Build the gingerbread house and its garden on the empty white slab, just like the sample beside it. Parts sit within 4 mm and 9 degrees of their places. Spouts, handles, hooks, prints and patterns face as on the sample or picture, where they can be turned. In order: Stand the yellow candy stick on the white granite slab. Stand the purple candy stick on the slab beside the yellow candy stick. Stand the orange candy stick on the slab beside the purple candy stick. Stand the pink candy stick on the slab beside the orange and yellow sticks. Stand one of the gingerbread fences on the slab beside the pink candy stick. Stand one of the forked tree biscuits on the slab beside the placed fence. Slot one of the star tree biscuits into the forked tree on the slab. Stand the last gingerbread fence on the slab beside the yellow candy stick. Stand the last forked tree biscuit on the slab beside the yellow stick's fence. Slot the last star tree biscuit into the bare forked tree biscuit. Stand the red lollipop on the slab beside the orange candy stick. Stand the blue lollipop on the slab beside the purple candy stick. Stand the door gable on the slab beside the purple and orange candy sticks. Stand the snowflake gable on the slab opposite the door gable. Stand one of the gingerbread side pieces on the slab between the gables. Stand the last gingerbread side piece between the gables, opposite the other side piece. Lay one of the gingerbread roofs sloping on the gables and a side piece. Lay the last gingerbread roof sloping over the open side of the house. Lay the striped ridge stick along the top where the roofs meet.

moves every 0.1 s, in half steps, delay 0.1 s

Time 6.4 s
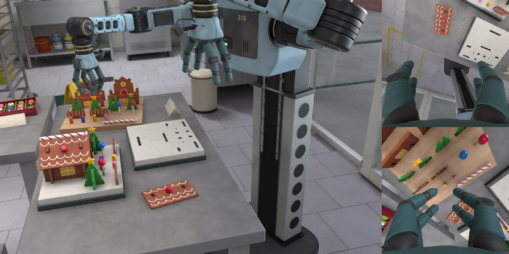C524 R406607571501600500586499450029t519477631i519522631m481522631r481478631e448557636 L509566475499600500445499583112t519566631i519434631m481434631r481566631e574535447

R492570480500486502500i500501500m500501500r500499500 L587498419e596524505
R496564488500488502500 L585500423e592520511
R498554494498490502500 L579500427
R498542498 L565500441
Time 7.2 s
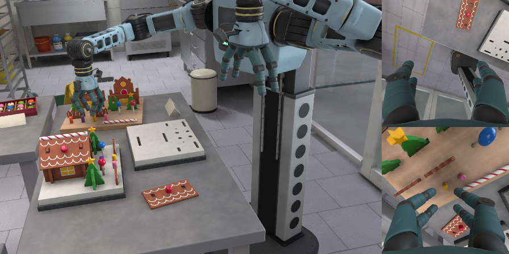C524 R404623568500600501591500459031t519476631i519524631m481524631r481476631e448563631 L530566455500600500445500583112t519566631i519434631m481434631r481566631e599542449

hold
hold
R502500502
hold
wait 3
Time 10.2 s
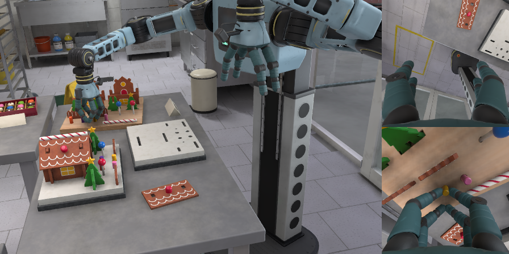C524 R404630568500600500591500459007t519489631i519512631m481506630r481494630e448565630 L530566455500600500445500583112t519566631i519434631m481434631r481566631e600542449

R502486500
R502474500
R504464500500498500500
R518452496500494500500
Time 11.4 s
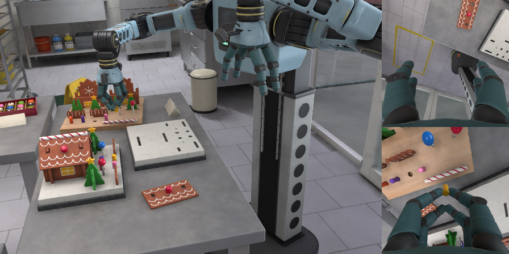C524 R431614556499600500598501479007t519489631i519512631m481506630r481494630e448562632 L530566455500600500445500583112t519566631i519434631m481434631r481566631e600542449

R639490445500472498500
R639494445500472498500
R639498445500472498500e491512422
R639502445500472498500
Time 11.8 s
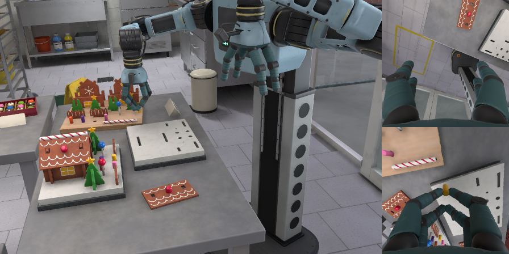C524 R453613547499600500600501495007t519489631i519512631m481506630r481494630e446564624 L530566455500600500445500583112t519566631i519434631m481434631r481566631e600542449

R637504445500472498500
R637508445500472498500
R636514447500472498500
R628524451500474498500
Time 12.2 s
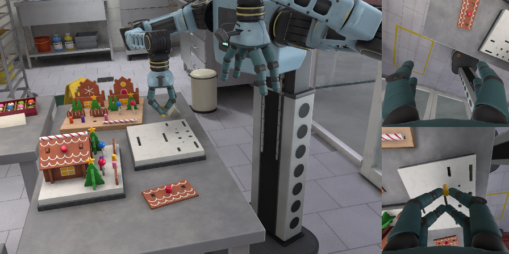C524 R475614537499600500599501510007t519489631i519512631m481506630r481494630e446567610 L530566455500600500445500583112t519566631i519434631m481434631r481566631e600542449

R610532457500476498500
R578538471500482498500
R544538484498488498500
R520532496
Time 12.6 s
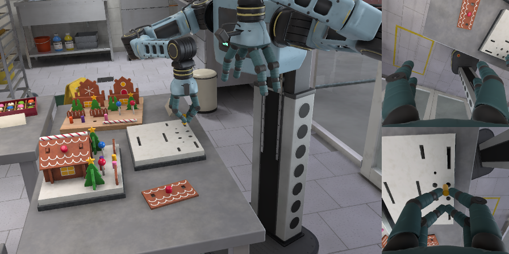C524 R492619530500600501597500523007t519489631i519512631m481506630r481494630e449571594 L530566455500600500445500583112t519566631i519434631m481434631r481566631e600542449

R506522500
hold
hold
hold
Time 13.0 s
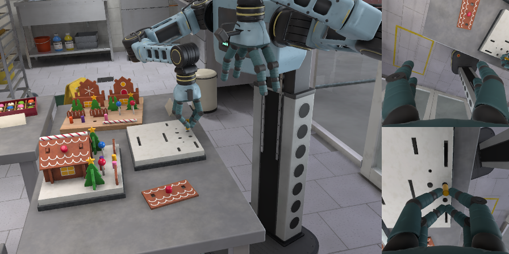C524 R493622530500600500597500524007t519489631i519512631m481506630r481494630e450573593 L530566455500600500445500583112t519566631i519434631m481434631r481566631e600542449

hold
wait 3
Rt500509497i500485494
R500500504
hold
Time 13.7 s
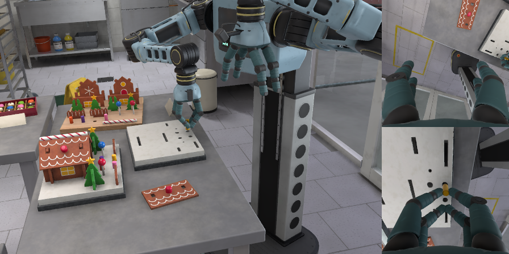C524 R493622530500600500597500524007t519489631i519512631m481506630r481494630e450573593 L530566455500600500445500583112t519566631i519434631m481434631r481566631e600542449

hold
hold
hold
R498500502502500500500
R498502502504500498500
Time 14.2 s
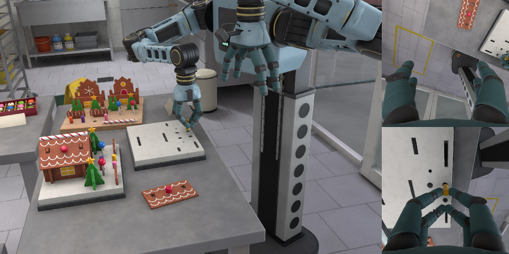C524 R493623530500600500597500524007t519489631i519512631m481506630r481494630e450573593 L530566455500600500445500583112t519566631i519434631m481434631r481566631e600542449

R498506502
R498510502
R500512502
R500514502
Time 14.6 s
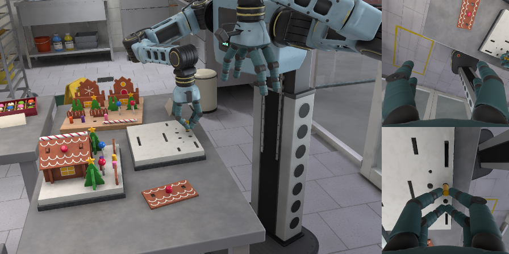C524 R493624530501600502597498524007t519489631i519512631m481506630r481494630e451573593 L530566455500600500445500583112t519566631i519434631m481434631r481566631e600542449

R500514504
R500514504
R500512504
R500512502
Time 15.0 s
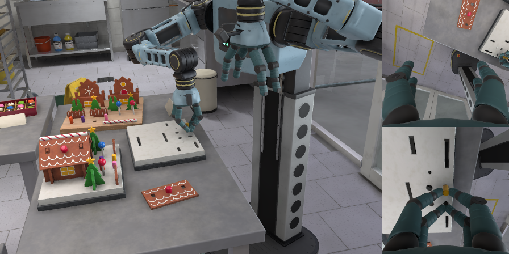C524 R493626530501600502597498524007t519489631i519512631m481506630r481494630e451574593 L530566455500600500445500583112t519566631i519434631m481434631r481566631e600542449

R500512502
R500512502
hold
hold
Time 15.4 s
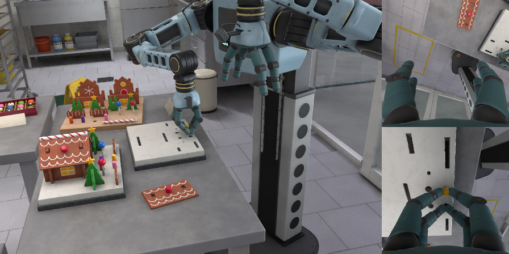C524 R493628530501600502597498524007t519489631i519512631m481506630r481494630e451575594 L530566455500600500445500583112t519566631i519434631m481434631r481566631e600542449

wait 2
Rt500504498i500492497m500495497r500505497
Rt501500500i500501500m500499500r500499500
Rt500498500i500502500m500502500r500498500
Rt500496500i500504500m500504500r500496500
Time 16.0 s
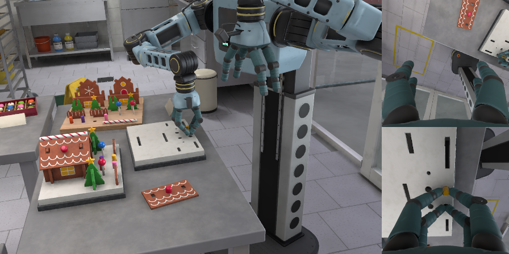C524 R493628530501600502597498524009t519488631i519514632m481506630r481493630e451575594 L530566455500600500445500583112t519566631i519434631m481434631r481566631e600542449

Rt500490499i500510499m500512500r500489500
Rt500488499i500512499m500515500r500485500
Rt500492500i500507500m500513501r500488501
hold
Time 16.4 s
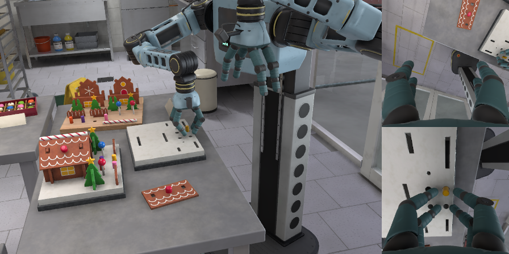C524 R493628530501600502597498524029t519478631i519523631m481518631r481482631e451575594 L530566455500600500445500583112t519566631i519434631m481434631r481566631e600542449

Rr500496500
Ri500499500r500498500
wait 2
R502496502
R502492502
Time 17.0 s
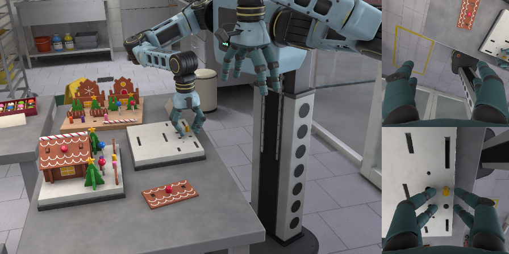C524 R493628530501600502597498524032t519476631i519524631m481523631r481477631e451575594 L530566455500600500445500583112t519566631i519434631m481434631r481566631e600542449

R500484502
R500472502
R490460504500498500500
R476452512500496500500
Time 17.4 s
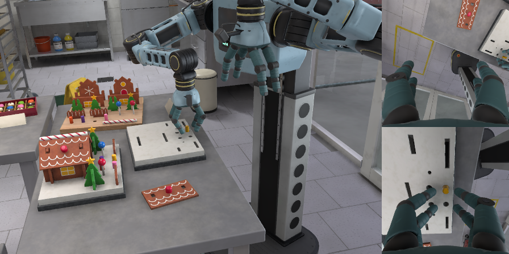C524 R493626530501600502597498524032t519476631i519524631m481523631r481477631e451574593 L530566455500600500445500583112t519566631i519434631m481434631r481566631e600542449

R448452522500492500500
R418458535500490500500
R392464543500488500500
R380472549500486500500
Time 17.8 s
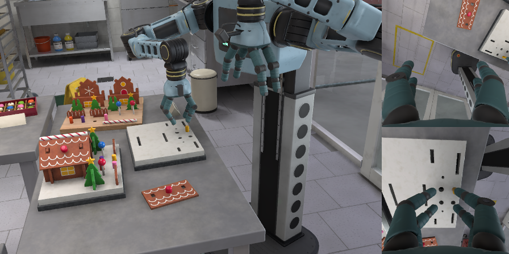C524 R484618533501600502596498528032t519476631i519524631m481523631r481477631e448570598 L530566455500600500445500583112t519566631i519434631m481434631r481566631e600542449

R374478551500486500500
R372484553500486502500
R372488553500486502500
R372490553500486502500
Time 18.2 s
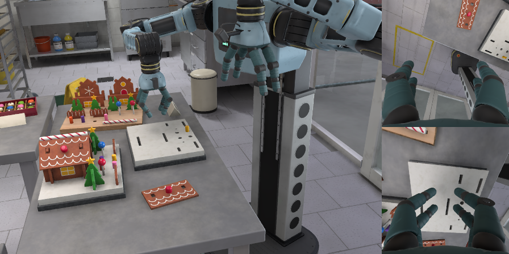C524 R464615541502600501593498536032t519476631i519524631m481523631r481477631e445566613 L530566455500600500445500583112t519566631i519434631m481434631r481566631e600542449

R372494553498486502500
R370496553498486502500
R370498553498486502500
R372500553500486502500
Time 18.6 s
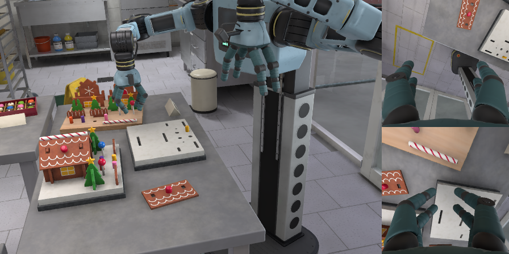C524 R443614549501600501590498543032t519476631i519524631m481523631r481477631e446562624 L530566455500600500445500583112t519566631i519434631m481434631r481566631e600542449

R372504553500486502500
R372508553500486502500
R372512553500486502500
R374516553500486502500
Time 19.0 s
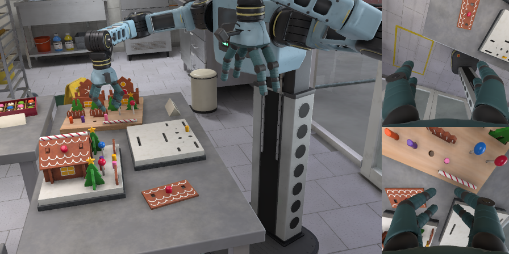C524 R422615558502600501586498550032t519476631i519524631m481523631r481477631e447561629 L530566455500600500445500583112t519566631i519434631m481434631r481566631e600542449

R382524549500486504500
R396532543500488504500
R422538533500490504500
R454540518
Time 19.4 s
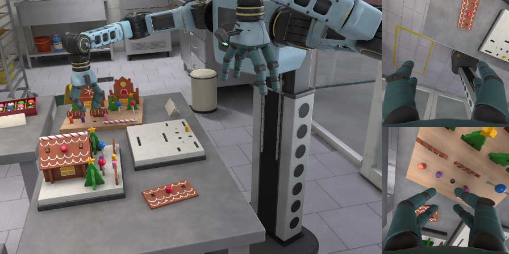C524 R403619565501600500583499556032t519476631i519524631m481523631r481477631e446561628 L530566455500600500445500583112t519566631i519434631m481434631r481566631e600542449

R480534508500496502500
R496524502
hold
R502506500
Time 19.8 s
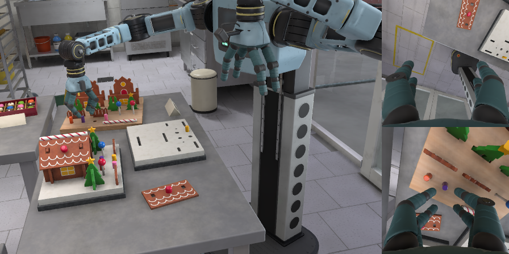C524 R398624567501600500581499558032t519476631i519524631m481523631r481477631e446563626 L530566455500600500445500583112t519566631i519434631m481434631r481566631e600542449

hold
hold
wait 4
R504498500
hold
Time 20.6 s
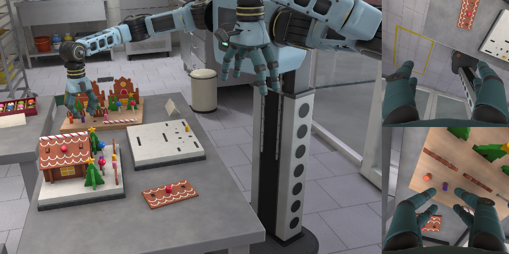C524 R398624567500600500581500558032t519476631i519524631m481523631r481477631e446563626 L530566455500600500445500583112t519566631i519434631m481434631r481566631e600542449

hold
hold
R502514502t500505500i500494500m500495500r500505500
R502528502
R502534502t500505500i500494500m500494500r500505500
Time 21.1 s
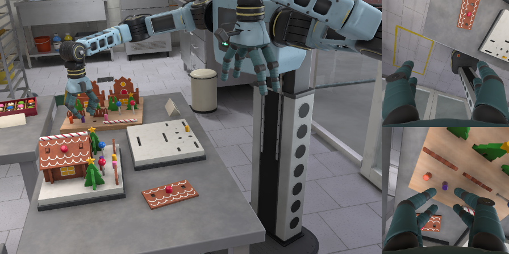C524 R399625567500600500581500558029t519477631i519523631m481523631r481477631e446563626 L530566455500600500445500583112t519566631i519434631m481434631r481566631e600542449

R502528500498500502500t500505500i500494500m500494500r500505500
R502518500t500505500i500494500m500495500r500505500
Rt500505500i500494500m500495500r500505500
R502502502t500505500i500494500m500495500r500505500
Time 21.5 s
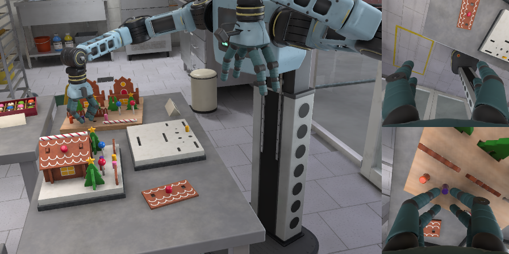C524 R399630567500600500581500558015t519484631i519515631m481515631r481484631e447565626 L530566455500600500445500583112t519566631i519434631m481434631r481566631e600542449

Rt500505500i500494500m500495500r500505500
Rt500501500i500499500m500494500r500505500
Rt500500499m500494500r500505500
Rm500494500r500505500
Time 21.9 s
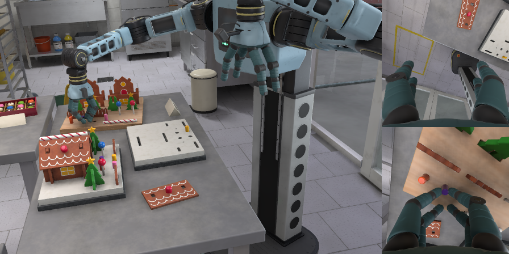C524 R399630567500600500581501558009t519487632i519512632m481510631r481489631e447565626 L530566455500600500445500583112t519566631i519434631m481434631r481566631e600542449

Ri500499499r500505500
Rt500503499i500494498m500497498r500503499
Rt500507498i500489496m500492496r500507496
Rt500505499i500492497m500494497r500505497
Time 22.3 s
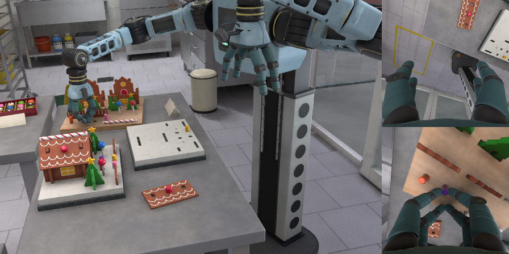C524 R399630567500600500581501558009t519487631i519512632m481506632r481493632e447565626 L530566455500600500445500583112t519566631i519434631m481434631r481566631e600542449

hold
R502492502
R502486502t500505498i500492497m500494497
R502474502
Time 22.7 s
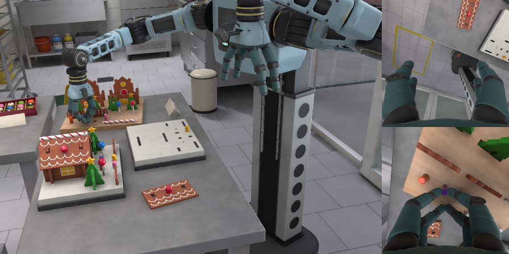C524 R399630567500600500581501558008t519487631i519511631m481506631r481493631e447565626 L530566455500600500445500583112t519566631i519434631m481434631r481566631e600542449

R504464500r500505497
R518454494i500491497r500506497e496478504
R538446486500498500500t500505498m500494497
R570444471500496500500i500491496
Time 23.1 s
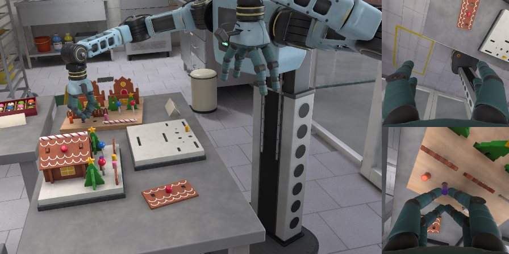C524 R399625567499600500581501558007t519488631i519511632m481505631r481493630e447563627 L530566455500600500445500583112t519566631i519434631m481434631r481566631e600542449

R600450461500494498500t500506498i500490496m500493497r500507497
R620458451500494498500t500507497i500489495m500492496r500508496
R632468447500494498500t500508497i500488495m500490495r500510496
R635476445500494498500i500486494m500489494r500511495
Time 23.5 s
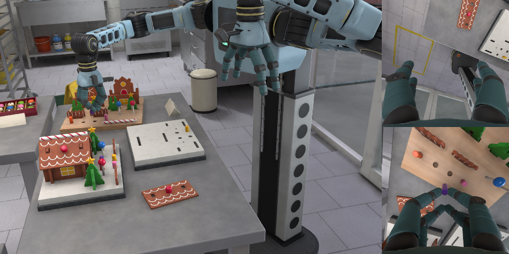C524 R412617561499600500580501560007t519488631i519511631m481505631r481493630e447560630 L530566455500600500445500583112t519566631i519434631m481434631r481566631e600542449

R637482445500494498500t500509497
R637486445500494498500
R637490445500494498500
R637494443500494498500
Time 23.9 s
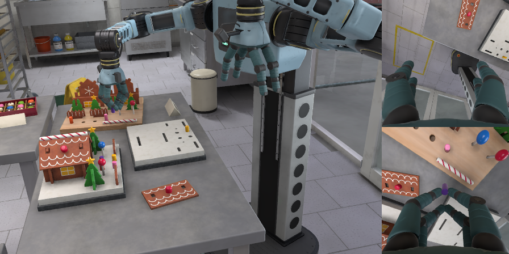C524 R434613552499600500578501563006t519488631i519511631m481504630r481493630e446561628 L530566455500600500445500583112t519566631i519434631m481434631r481566631e600542449

R637498443500494498500
R637502443500492498500
R639504445
R637508445500494498500e503516408
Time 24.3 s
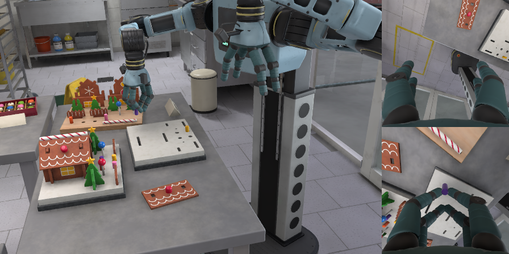C524 R456613542499600500576501565006t519488631i519511631m481504630r481493630e445563618 L530566455500600500445500583112t519566631i519434631m481434631r481566631e600542449

R636514447500494498500
R624524451500494498500
R608532457500494498500
R576538471
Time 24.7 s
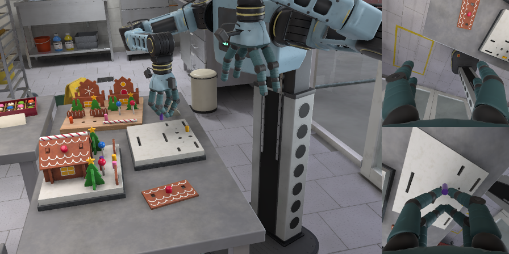C524 R477615533499600501573500568006t519488631i519511631m481505630r481493630e446566602 L530566455500600500445500583112t519566631i519434631m481434631r481566631e600542449

R544538484
R520530496
R506520502
R502510502
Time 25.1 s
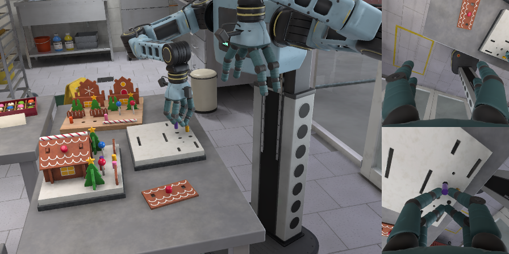C524 R487621529500600501572500569006t519488631i519511631m481505630r481493630e449570595 L530566455500600500445500583112t519566631i519434631m481434631r481566631e600542449

R500504502
hold
hold
hold
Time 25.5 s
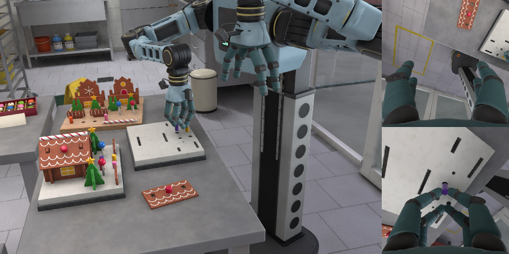C524 R487622529500600500572500569006t519488631i519511631m481505630r481493630e449570595 L530566455500600500445500583112t519566631i519434631m481434631r481566631e600542449

hold
hold
R500500504
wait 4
R500502502
R500504502502500500500
R500508502
R502510502
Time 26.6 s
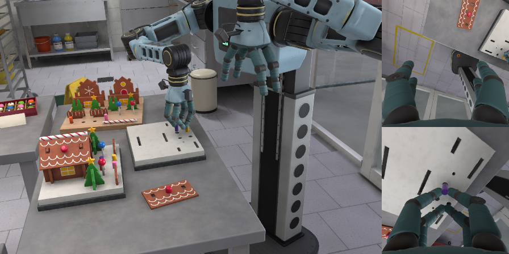C524 R487623529500600501572499569006t519488631i519511631m481505630r481493630e449571595 L530566455500600500445500583112t519566631i519434631m481434631r481566631e600542449

R502512502
R502512502
R500512502
R500512502
